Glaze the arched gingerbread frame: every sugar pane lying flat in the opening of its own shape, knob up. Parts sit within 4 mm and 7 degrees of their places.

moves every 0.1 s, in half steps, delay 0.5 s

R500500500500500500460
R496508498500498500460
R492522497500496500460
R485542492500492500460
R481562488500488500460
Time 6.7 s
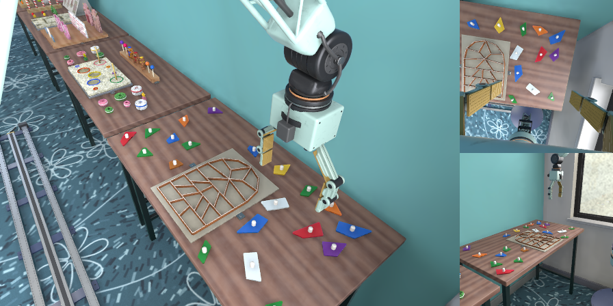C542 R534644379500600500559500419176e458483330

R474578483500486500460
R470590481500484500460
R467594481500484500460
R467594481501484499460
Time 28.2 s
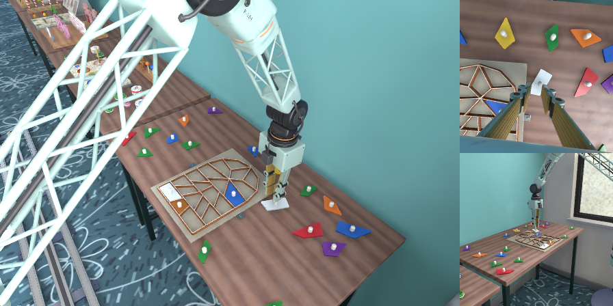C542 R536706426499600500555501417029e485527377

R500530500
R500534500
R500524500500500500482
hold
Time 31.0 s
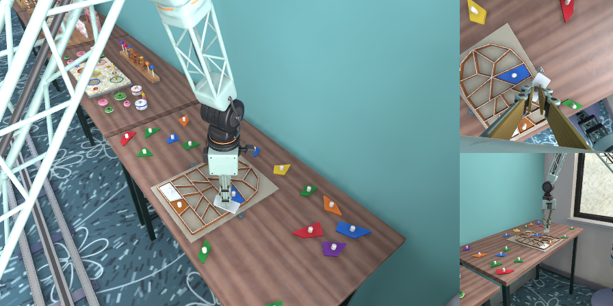C542 R491698414502600501491501400013e461507375

R464514492500516503500
R483508496498508504500
hold
hold
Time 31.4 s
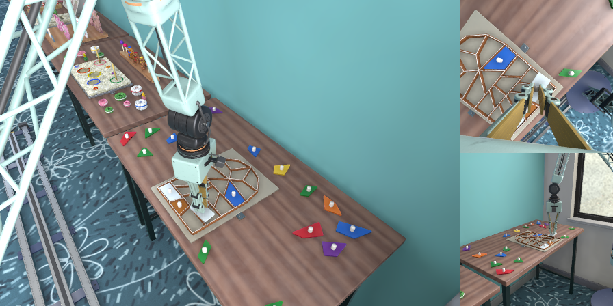C542 R471701409502600500462501408013e451504378

R501516499
R500532497
R500536500
R500528500
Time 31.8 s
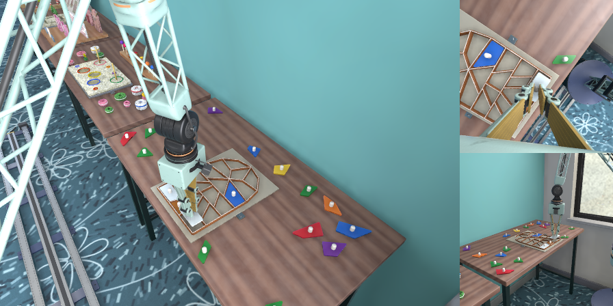C542 R465703408501600500452500412013e447504381

R500518500
R500514500500502500516
R499508499
hold
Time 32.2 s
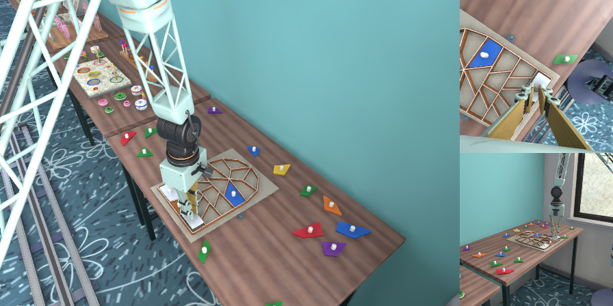C542 R465707408500600500452500412013e449507383

hold
hold
hold
R500496500
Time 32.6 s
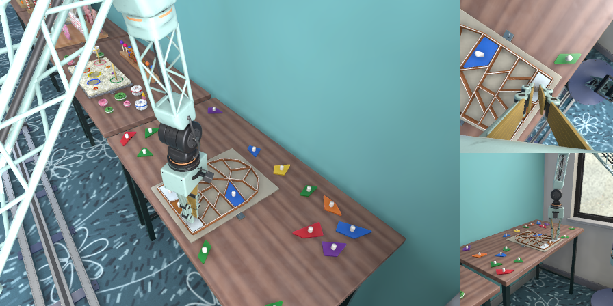C542 R465711408500600500452500412013e451511386

R500484500
R501470499
R507464493
R515466484500498500500
R532474463
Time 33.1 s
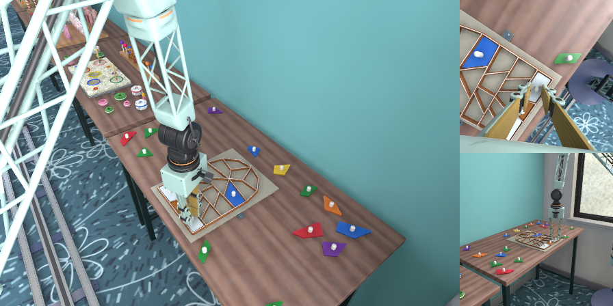C542 R465711408500600500452500413030e452511386

R547482444500498500500
R562488428500498500500
R570492419
R574498412499498499500
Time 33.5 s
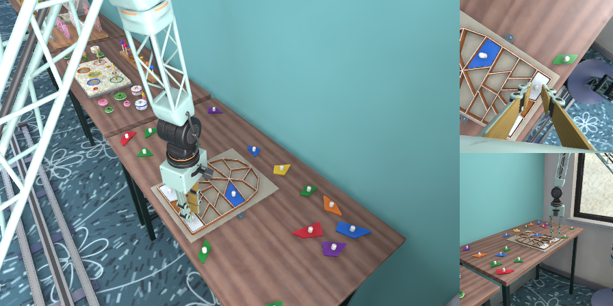C542 R465706407500600500452500412030e450507382

R576502411499496499500
R574500412
R574500412496498498500
R574500412496496498500
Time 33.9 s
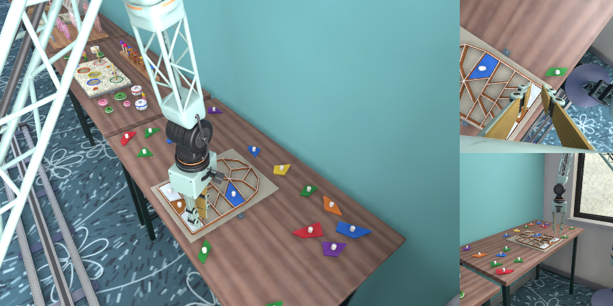C542 R474701397500600501453500412029e456503372

R576502411
R577502409
R576506411497498497500
R574508412497496497500
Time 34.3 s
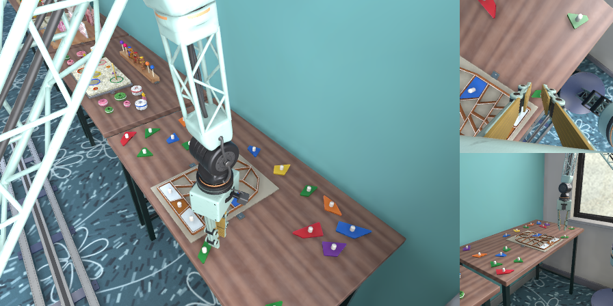C542 R489701379499600502455501411029e469502359

R574512412496496498500
R568514420
R558518429496498498500
R542516448496498496500
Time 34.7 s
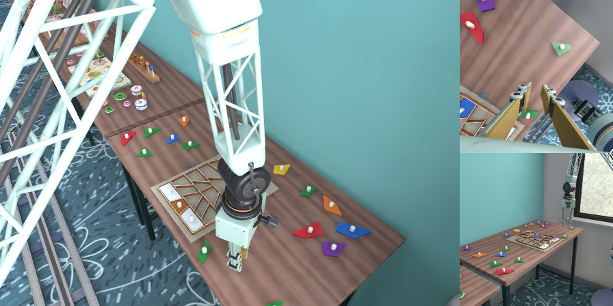C542 R503701362499600501457501410030e481502344

R529516466
R514510485
hold
hold
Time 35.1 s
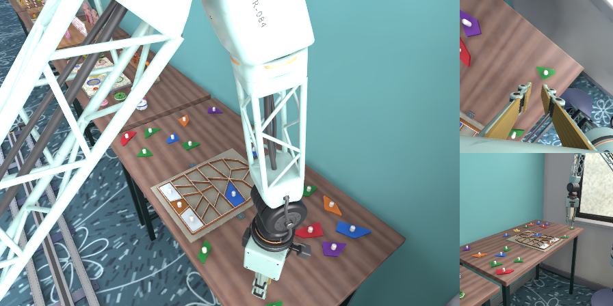C542 R519703343498600502459501409030e492505329

hold
R500514500
R499528499
R500532497
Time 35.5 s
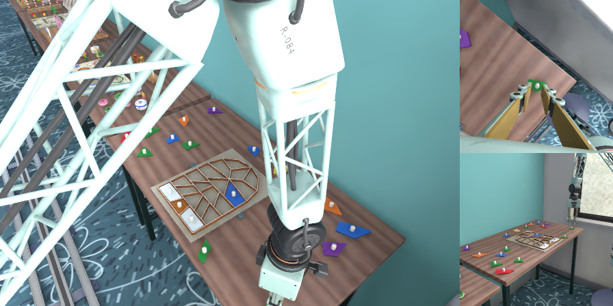C542 R526706335499600501460501409029e497508324

R499524499500500500482
R500512500
hold
hold
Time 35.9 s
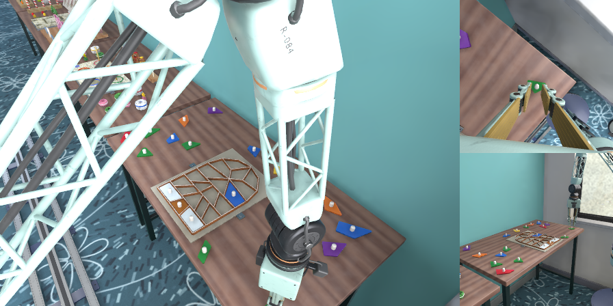C542 R526707335500600500460500409029e498508325

R500500500
hold
R500498500
R500482500
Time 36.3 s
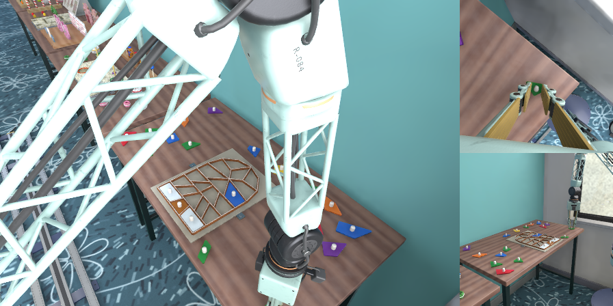C542 R526712334500600500460500409028e502512326

R499464501
R494448508500496500500
R490448519500490500500
R481454541500480500500
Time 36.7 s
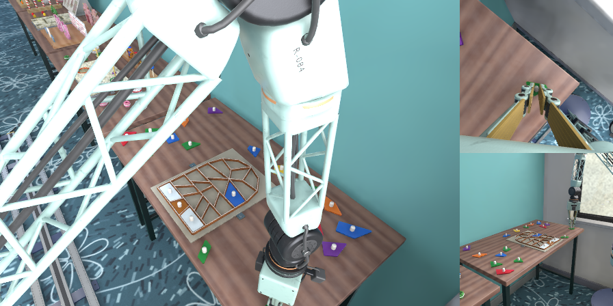C542 R526712334500600500460500409013e502512326

R470466562500470500500
R460480581499460501500
R454490592500454503500
R452496599501450501500
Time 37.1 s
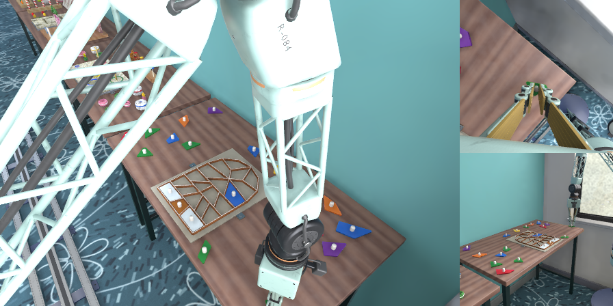C542 R525704336501600500461500408013e496507325

R449500599501450501500
R449500599503450503500
R452500599503450503500
R452500599504450502500
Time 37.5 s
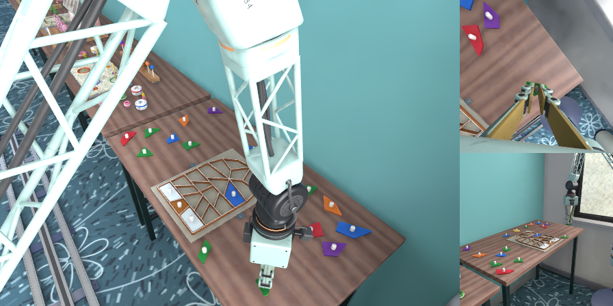C542 R518698349501600499484499401013e486501332

R449500599504450502500
R449502599503450503500
R452502599503450503500
R451502601503450503500
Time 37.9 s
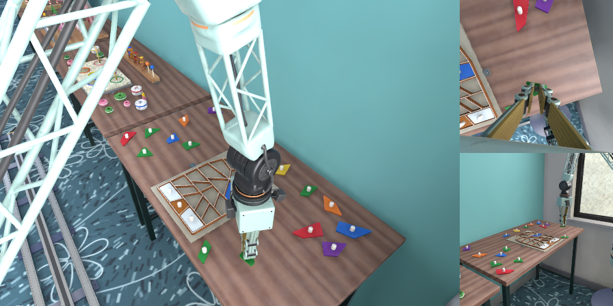C542 R508698370501600498520498402013e478501347

R449500599504450502500
R451500601504450502500
R452502599503452503500
R452504599504452504500
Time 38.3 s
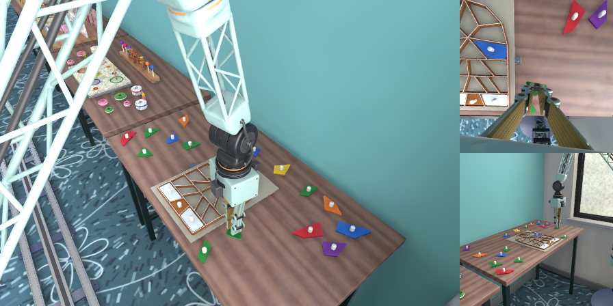C542 R498698390501600498553498416013e469502361

R451506601505450503500
R452508599504450502500
R451512598504452502500
R455514591503456503500
